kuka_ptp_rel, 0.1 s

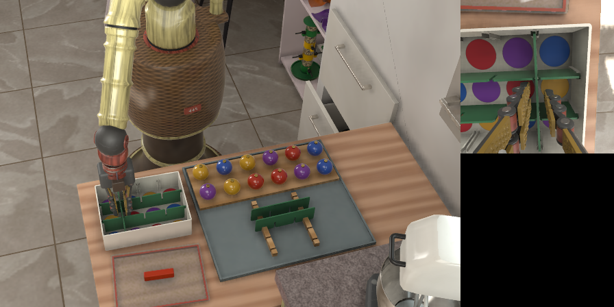R joints 36 33 29 82 0 36 -25, 533 -364 57, 0 0 -100, -19 -98 0, 20. Torso joints 200. Base. Camera 1717 -641 1557, -61 32 -73, 43 90 3

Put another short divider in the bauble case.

PTP_REL {A1 -0.16, A2 -1.15, A3 -0.25, A4 0.54, A5 -0.07, A6 0.69, A7 0.46}
